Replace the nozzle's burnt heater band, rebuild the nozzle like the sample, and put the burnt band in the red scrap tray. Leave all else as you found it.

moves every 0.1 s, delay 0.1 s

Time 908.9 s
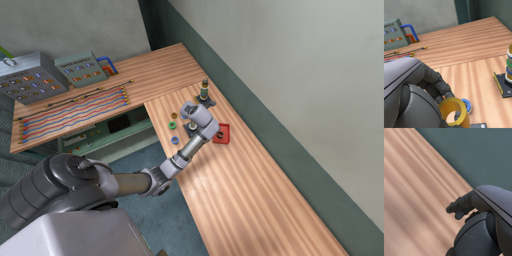C563 R596693181500600500574500567096t515488623i526605624m505606625r484606622l460602603e530616105 L505657360521594527575502433035t516479624i523429625m505429625r488457556l472460551e469647272 E548562

L498501509500483501500t504459483m500519492
L498503509500484501500
L498504508500486500500
L499506505500490500500
L499506503500494500500
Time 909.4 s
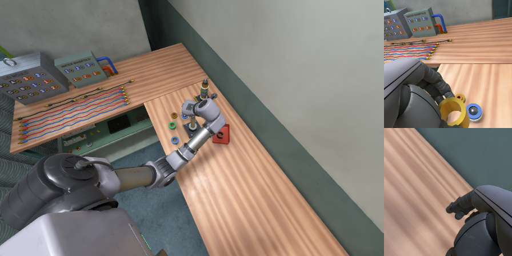C563 R596693181500600500574500567096t515488623i526605624m505606625r484606622l460602603e530616105 L504659364513594531589503454035t516479624i523429625m505429625r488457556l472460551e473644278 E548562

L500504501500497500500
hold
L500500500
hold
L500501500
L500506500
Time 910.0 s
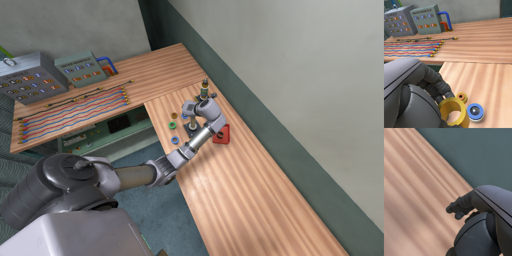C563 R596693181500600500574500567096t515488623i526605624m505606625r484606622l460602603e530616105 L504660365512594532591503458035t516479624i523429625m505429625r488457556l472460551e474644279 E548562

L500513500t503459484
L500521499
L500526499
L500526500
L500526500
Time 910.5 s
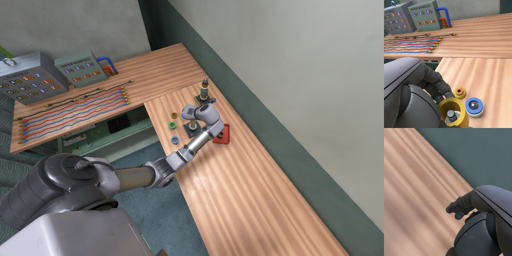C563 R596693181500600500574500567096t515488623i526605624m505606625r484606622l460602603e530616105 L504670365512594531591503458035t514479624i523429625m505429625r488457556l472460551e472645277 E548562

L500531500
L500539500
L499546500
L500547500
L500541499t507459484i498522493
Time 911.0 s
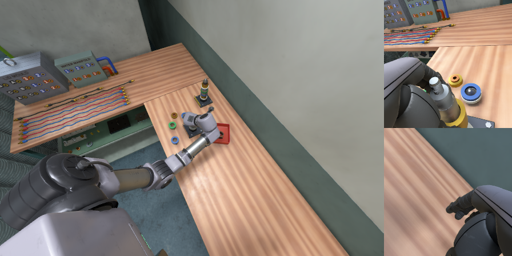C563 R596693181500600500574500567096t515488623i526605624m505606625r484606622l460602603e530616105 L504688365512594532591503458035t513479624i523429625m505429625r488457556l472460551e470646276 E548562

L500531499
L500521500
L500513501
L500505501
L500500500
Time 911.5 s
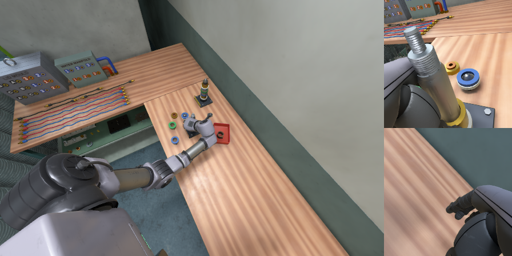C563 R596693181500600500574500567096t515488623i526605624m505606625r484606622l460602603e530616105 L504700365512594532591503458035t515479624i523429625m505429625r488457556l472460551e470646276 E548562

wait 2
Lt504468489i499517495m500515495
L500499501t501489498i500506499m500505499
Lt500501500i500499500m500499500
hold
Li500499500
L500499499t501500500i500499500m500499500
L498496496t500502500i500497500m500498500
